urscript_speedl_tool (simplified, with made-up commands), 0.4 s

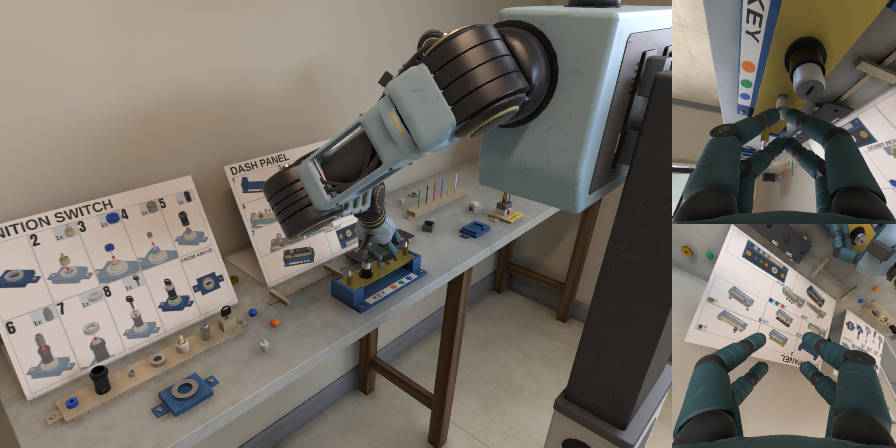R 91 293 1124, -54 84 11, -20 0 -98, 37, tips 19 -26 131, 19 27 131, -19 26 131, -19 -26 131. L 114 553 996, 24 85 47, -89 1 45, 4, tips 18 9 131, 19 -12 131, -19 -5 131, -19 7 131. Base. Camera 1454, 0 44 90, 100 -1 0

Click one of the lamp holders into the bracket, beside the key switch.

right: speedl(in_tool([0.000, 0.000, 0.000, 0.00, 0.00, 0.00]), a=5)
right: rq_move(171)
right: set_thumb([0.000, 0.000, 0.000])
right: set_index([0.000, 0.000, 0.000])
right: set_middle([0.000, 0.000, 0.000])
right: set_ring([0.000, 0.000, 0.000])
left: speedl(in_tool([0.007, 0.001, 0.010, 0.00, 0.00, 0.00]), a=5)
left: rq_move(254)
left: set_thumb([0.000, -0.006, -0.004])
left: set_index([0.000, 0.009, -0.004])
left: set_middle([0.000, 0.008, -0.004])
left: set_ring([0.000, -0.007, -0.002])
set_base([0.000, 0.000, 0.000])
